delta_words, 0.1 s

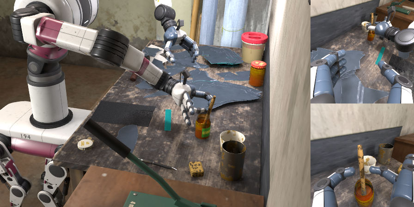R 193 646 1148, 76 19 -62, -63 0 -78, 30, tips 0 -25 129, 23 101 131, 0 23 130, -23 102 129. L 122 585 1459, 33 57 -75, -92 0 -40, 79, tips 0 49 145, 23 -48 147, 0 -47 147, -23 -48 147. Camera 771, 0 48 88, 100 -1 0

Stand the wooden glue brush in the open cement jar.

R left 9 up 1 away 7 tipaway 0 open 14t500492501i500502498m500507500r500500500 L right 0 open 1t500501500i500500500m500500500r500500500
